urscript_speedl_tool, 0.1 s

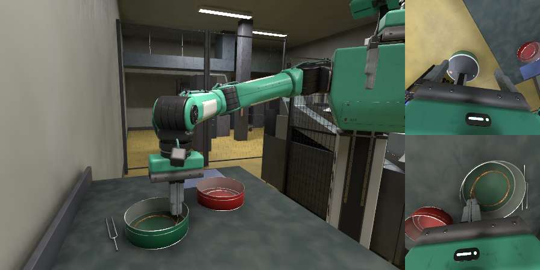R -56 242 431, -1 100 0, -94 -1 -34, 0. L 379 -31 393, 0 100 0, -90 0 45, 110. Camera 275, 0 18 98, 100 -1 0

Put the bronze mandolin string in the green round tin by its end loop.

speedl(in_tool([0.007, -0.003, 0.019, 0.01, 0.00, -0.04]), a=5) # right
rq_move(255) # right
speedl(in_tool([0.000, 0.000, 0.000, 0.00, 0.00, 0.00]), a=5) # left
rq_move(0) # left
